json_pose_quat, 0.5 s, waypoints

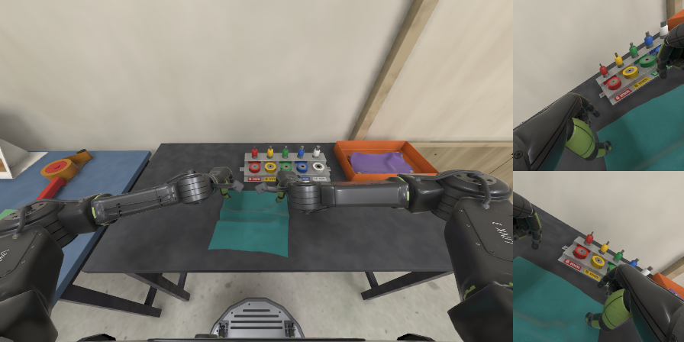R 481 -77 900, 19 14 -97, 98 -5 18, 33, tips 15 14 125, 15 80 125, 6 44 74, -10 40 66, -21 39 59. L 493 97 900, 17 -16 -97, -98 7 -18, 33, tips 15 -14 125, 15 -80 126, 7 -44 74, -10 -40 66, -21 -39 60. Base. Head 0 46. Camera 104 0 1396, 69 0 -72, 0 -100 0
{"right": {"position": [0.481, -0.077, 0.900], "rotation": [0.013, 0.714, 0.690, 0.118], "gripper": 0.033, "thumb": [0.015, 0.014, 0.125], "index": [0.015, 0.080, 0.125], "middle": [0.006, 0.044, 0.074], "ring": [-0.010, 0.040, 0.066], "little": [-0.021, 0.039, 0.059]}, "left": {"position": [0.493, 0.097, 0.900], "rotation": [0.006, -0.673, 0.731, -0.117], "gripper": 0.033, "thumb": [0.015, -0.014, 0.125], "index": [0.015, -0.080, 0.126], "middle": [0.007, -0.044, 0.074], "ring": [-0.010, -0.040, 0.066], "little": [-0.021, -0.039, 0.060]}, "base": [0.000, 0.000, 0.000], "head": [-0.001, 0.801]}

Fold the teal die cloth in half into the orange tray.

{"right": {"position": [0.391, -0.078, 0.900], "rotation": [-0.049, 0.722, 0.687, 0.055], "gripper": 0.034, "thumb": [0.015, 0.013, 0.125], "index": [0.015, 0.081, 0.125]}, "left": {"position": [0.407, 0.102, 0.901], "rotation": [-0.056, -0.681, 0.728, -0.054], "middle": [0.006, -0.044, 0.073], "little": [-0.021, -0.039, 0.059]}}
